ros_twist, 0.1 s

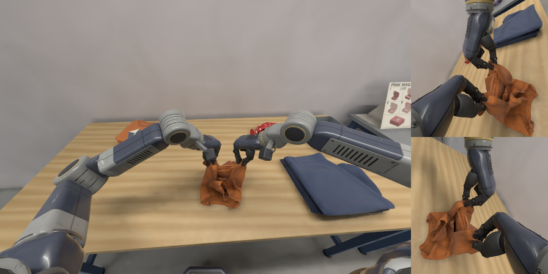R 458 -136 980, 0 0 -100, 67 74 0, 0, tips 16 35 125, 24 50 126, 6 50 125, -10 43 56, -22 42 51. L 457 -20 979, 0 0 -100, -67 75 0, 0, tips 14 -38 126, 25 -49 125, 6 -50 125, -10 -43 56, -22 -42 51. Base. Head 0 40. Camera 118 -1 1387, 76 0 -65, 0 -100 0

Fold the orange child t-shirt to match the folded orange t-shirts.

right_twist: {linear: {x: -0.063, y: 0.003, z: 0.010}, angular: {x: 0.00, y: 0.00, z: 0.00}}
right_gripper: {position: 0.000}
right_thumb: {thumb_x: 0.000, thumb_y: 0.000, thumb_z: 0.000}
right_index: {index_x: 0.000, index_y: 0.000, index_z: 0.000}
right_middle: {middle_x: 0.000, middle_y: 0.000, middle_z: 0.000}
right_ring: {ring_x: 0.000, ring_y: 0.000, ring_z: 0.000}
right_little: {little_x: 0.000, little_y: 0.000, little_z: 0.000}
left_twist: {linear: {x: -0.064, y: -0.003, z: 0.008}, angular: {x: 0.00, y: 0.00, z: 0.00}}
left_gripper: {position: 0.000}
left_thumb: {thumb_x: 0.000, thumb_y: 0.000, thumb_z: 0.000}
left_index: {index_x: 0.000, index_y: 0.000, index_z: 0.000}
left_middle: {middle_x: 0.000, middle_y: 0.000, middle_z: 0.000}
left_ring: {ring_x: 0.000, ring_y: 0.000, ring_z: 0.000}
left_little: {little_x: 0.000, little_y: 0.000, little_z: 0.000}
cmd_vel: {linear: {x: 0.000, y: 0.000}, angular: {z: 0.00}}
head: {pan: 0.00, tilt: 0.00}
